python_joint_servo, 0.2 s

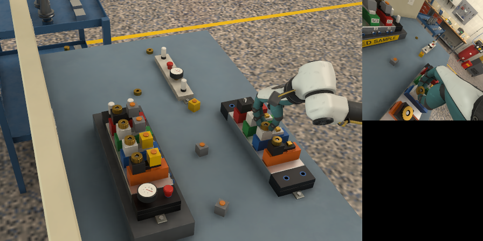R joints 49 0 65 -37 -100 66, 601 -328 113, 0 0 -100, 23 -97 0, 16, tips 10 31 123, 24 61 125, 6 63 126, -10 40 59, -21 40 54. Torso joints 354. Base. Camera 1133 430 858, -28 -72 -64, -94 34 3
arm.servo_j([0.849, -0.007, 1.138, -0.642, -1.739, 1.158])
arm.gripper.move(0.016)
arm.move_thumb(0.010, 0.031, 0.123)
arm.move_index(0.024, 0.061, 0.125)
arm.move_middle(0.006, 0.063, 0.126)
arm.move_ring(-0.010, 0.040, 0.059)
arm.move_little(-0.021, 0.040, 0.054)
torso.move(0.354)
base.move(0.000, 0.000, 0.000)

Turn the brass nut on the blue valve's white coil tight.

arm.servo_j([0.980, -0.018, 0.876, -0.682, -1.860, 1.536])
arm.gripper.move(0.000)
arm.move_thumb(0.019, 0.055, 0.115)
arm.move_index(0.022, 0.051, 0.121)
arm.move_middle(0.005, 0.049, 0.119)
arm.move_ring(-0.010, 0.041, 0.057)
arm.move_little(-0.021, 0.041, 0.052)
